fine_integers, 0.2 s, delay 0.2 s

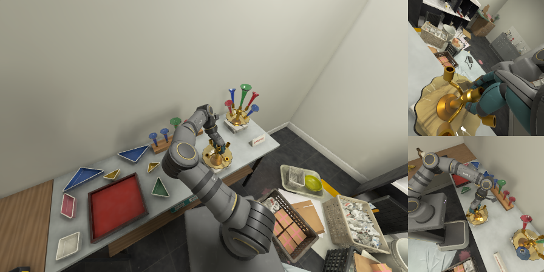R 446 0 152, 1 -1 -100, -89 -45 0, 24, tips 11 21 104, 20 58 105, 5 57 105. Camera 37 183 768, 63 -16 -76, -21 -98 3
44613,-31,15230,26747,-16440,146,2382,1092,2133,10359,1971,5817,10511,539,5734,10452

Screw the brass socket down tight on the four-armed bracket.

44593,-245,15286,18140,-25659,-26,904,1301,2619,10262,1970,5605,10410,539,5517,10347
